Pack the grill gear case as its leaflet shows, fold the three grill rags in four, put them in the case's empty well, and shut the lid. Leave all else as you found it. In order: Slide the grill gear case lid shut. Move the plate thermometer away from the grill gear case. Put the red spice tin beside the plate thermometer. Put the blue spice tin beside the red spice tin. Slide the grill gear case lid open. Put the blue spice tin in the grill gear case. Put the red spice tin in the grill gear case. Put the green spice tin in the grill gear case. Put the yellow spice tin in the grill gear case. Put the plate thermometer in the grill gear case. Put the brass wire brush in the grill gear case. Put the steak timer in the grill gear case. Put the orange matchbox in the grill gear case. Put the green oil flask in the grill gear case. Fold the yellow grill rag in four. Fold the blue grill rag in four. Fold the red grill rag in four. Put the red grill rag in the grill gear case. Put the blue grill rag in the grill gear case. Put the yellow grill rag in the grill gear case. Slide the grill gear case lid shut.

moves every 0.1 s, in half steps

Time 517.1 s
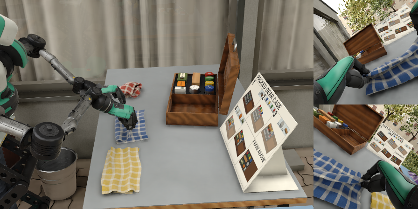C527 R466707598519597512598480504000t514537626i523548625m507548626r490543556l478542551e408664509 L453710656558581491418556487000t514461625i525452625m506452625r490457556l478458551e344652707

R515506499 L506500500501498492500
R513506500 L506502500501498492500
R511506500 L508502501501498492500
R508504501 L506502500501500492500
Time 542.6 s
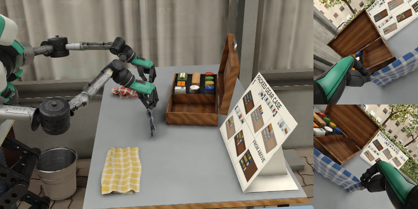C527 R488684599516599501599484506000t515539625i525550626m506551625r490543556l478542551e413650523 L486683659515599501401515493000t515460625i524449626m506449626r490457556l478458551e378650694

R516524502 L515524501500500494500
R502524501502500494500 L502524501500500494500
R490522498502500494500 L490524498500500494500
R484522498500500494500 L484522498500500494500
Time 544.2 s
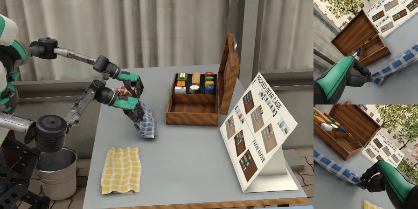C527 R472700599529596502595470506000t515539625i525550626m506551625r490543556l478542551e410660514 L470698658529596502405529493000t515460625i524449626m506449626r490457556l478458551e361653702

R470518500500500494500 L470516500502500494500
R470516500 L470518500502500494500
R473516499500500496500e498506493 L474516497500500496500
R477514498500500496500 L477514498500500496500
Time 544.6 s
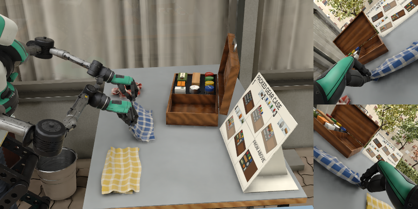C527 R466703599533594502594467506000t515539625i525550626m506551625r490543556l478542551e409663512 L464702658533594502406533494000t515460625i524449626m506449626r490457556l478458551e356653704

hold
R496502500 L496502500
hold
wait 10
R498500499 L498500499
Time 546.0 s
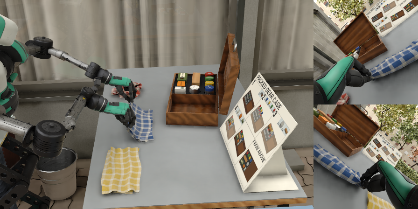C527 R465704598534594502594466506000t515539625i525550626m506551625r490543556l478542551e409663512 L463703658534594502406534494000t515460625i524449626m506449626r490457556l478458551e354653705

R490506498501500496500 L489506500501500496500
R482514498500500494500 L481512499500500494500
R474518497501500492500 L474516497501500492500
R473518499501500492500 L473516499502500490500
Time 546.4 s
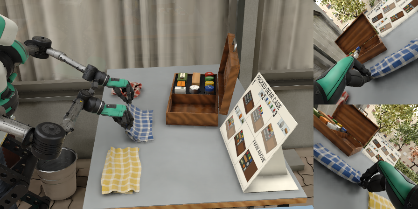C527 R462707598537593503592462506000t515539625i525550626m506551625r490543556l478542551e408665511 L460705658537593503407537494000t515460625i524449626m506449626r490457556l478458551e352653706

R473518499502500490500 L471518498502500490500
R473518499500500489500 L473520499499500491500
R471518498499500491500 L473520499499500491500
R473518499501502492500e496508500 L473518499501500492500
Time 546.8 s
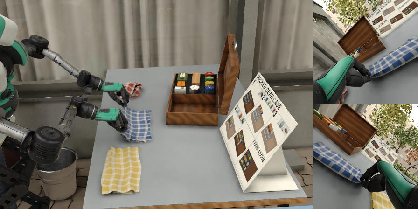C527 R456710598544590503590456506000t515539625i525550626m506551625r490543556l478542551e406669510 L454709657544590503410544494000t515460625i524449626m506449626r490457556l478458551e347652707

R475516497501502492500 L475516499501500492500
R479512499501500492500 L479514499501500492500
R479514499500500494500 L479514499500500494500
R479514499500500494500 L479512499500500494500
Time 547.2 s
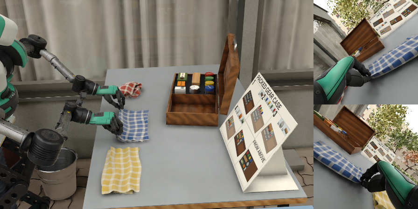C527 R452713598549587503587451505000t515539625i525550626m506551625r490543556l478542551e405670510 L450712657549587503413549494000t515460625i524449626m506449626r490457556l478458551e345652707

R479512499500500494500 L479512499500500494500
R479512499500500494500 L479512499500500494500
R481512499500500494500 L481512499500500494500
R483510500500500494500 L483512500500500494500
